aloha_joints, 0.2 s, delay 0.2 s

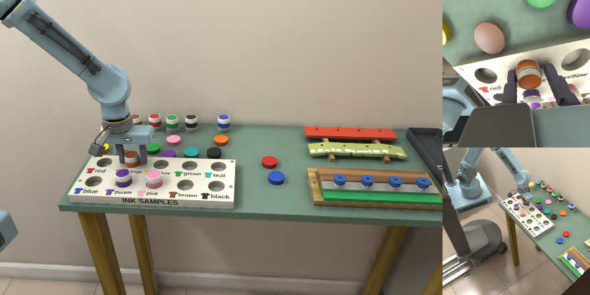R joints 50 26 -2 116 -10 43 -75, 333 -351 38, 0 -1 -100, 18 -98 1, 43. Torso joints 455. Base. Camera -274 -748 535, 80 20 -56, 24 -97 0
[0.881, 0.462, -0.035, 2.024, -0.177, 0.757, -1.307, 0.59, 0.455, 0.000, 0.000, 0.000]

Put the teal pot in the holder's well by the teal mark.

[0.877, 0.430, -0.036, 2.013, -0.193, 0.807, -1.317, 0.59, 0.455, 0.000, 0.000, 0.000]
